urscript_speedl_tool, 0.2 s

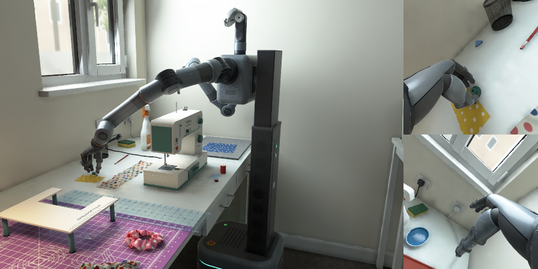R -196 204 2102, -28 95 10, -90 -30 32, 96, tips 17 -13 122, 29 106 123, 6 107 125, -18 107 121. L -498 519 1461, 1 100 -1, 87 -2 -50, 30, tips 17 -24 124, 26 -70 125, 6 -70 124, -13 -40 66. Base. Camera 549, 0 23 97, 100 -1 0

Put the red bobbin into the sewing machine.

speedl(in_tool([0.000, 0.000, 0.000, 0.00, 0.00, 0.00]), a=5) # right
rq_move(0) # right
set_thumb([0.000, 0.000, 0.000]) # right
set_index([0.000, 0.000, 0.000]) # right
set_middle([0.000, 0.000, 0.000]) # right
set_ring([0.000, 0.000, 0.000]) # right
speedl(in_tool([0.001, 0.000, 0.020, 0.00, 0.00, 0.00]), a=5) # left
rq_move(175) # left
set_thumb([0.000, 0.000, 0.000]) # left
set_index([0.000, 0.000, 0.000]) # left
set_middle([0.000, 0.000, 0.000]) # left
set_ring([0.000, 0.000, 0.000]) # left
set_base([0.000, 0.000, 0.00])
